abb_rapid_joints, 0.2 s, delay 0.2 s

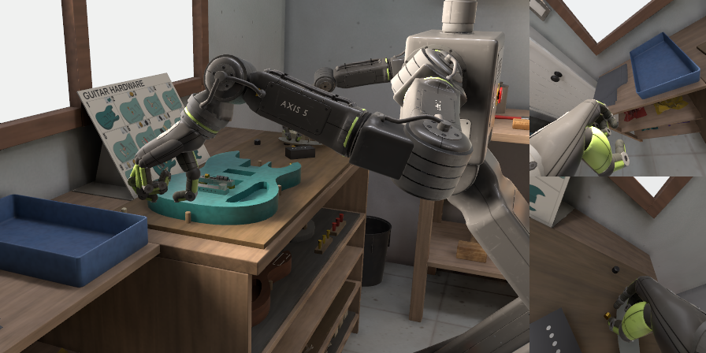R joints 70 69 -83 84 59 -49 44, 551 -470 53, 0 0 -100, 95 -30 0, 7, tips 15 31 124, 16 62 125, 7 44 75, -10 40 66, -21 39 59. L joints 130 108 -113 106 69 -74 22, 363 577 186, 0 0 -100, -92 -39 0, 11, tips 17 -28 106, 17 -65 108, 7 -44 74, -10 -40 66, -21 -39 59. Torso joints 374. Base. Camera -121 1306 496, 38 -88 -29, -92 -40 1
T_ROB_R: MoveAbsJ [70.3,69.2,-82.6,84.0,58.9,-48.6,44.3], vmax, fine, tool0;
T_ROB_R: g_MoveTo 6.8;
T_ROB_R: Set_thumb [14.9,31.0,124.0];
T_ROB_R: Set_index [15.7,62.1,125.2];
T_ROB_R: Set_middle [6.6,43.7,74.6];
T_ROB_R: Set_ring [-9.9,40.2,66.5];
T_ROB_R: Set_little [-21.0,38.7,59.3];
T_ROB_L: MoveAbsJ [129.5,108.3,-112.5,106.2,69.1,-73.6,21.9], vmax, fine, tool0;
T_ROB_L: g_MoveTo 11.5;
T_ROB_L: Set_thumb [17.4,-28.0,106.2];
T_ROB_L: Set_index [17.3,-65.5,108.3];
T_ROB_L: Set_middle [6.6,-43.6,74.1];
T_ROB_L: Set_ring [-9.7,-39.9,66.1];
T_ROB_L: Set_little [-21.1,-39.4,59.2];
Set_torso [373.6];
Set_base [0.0,0.0,0.0];

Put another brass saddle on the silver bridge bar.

T_ROB_R: MoveAbsJ [67.8,67.7,-83.1,82.8,54.7,-47.6,50.3], vmax, fine, tool0;
T_ROB_R: g_MoveTo 6.7;
T_ROB_R: Set_thumb [14.9,31.9,124.1];
T_ROB_R: Set_index [15.5,61.7,125.3];
T_ROB_R: Set_middle [6.5,43.7,73.8];
T_ROB_R: Set_ring [-10.3,40.2,66.4];
T_ROB_R: Set_little [-21.3,38.8,59.0];
T_ROB_L: Set_thumb [17.2,-28.0,106.2];
T_ROB_L: Set_index [17.2,-65.2,108.3];
T_ROB_L: Set_middle [6.5,-43.6,73.7];
T_ROB_L: Set_little [-21.7,-39.5,58.8];
Set_base [0.1,0.0,0.0];
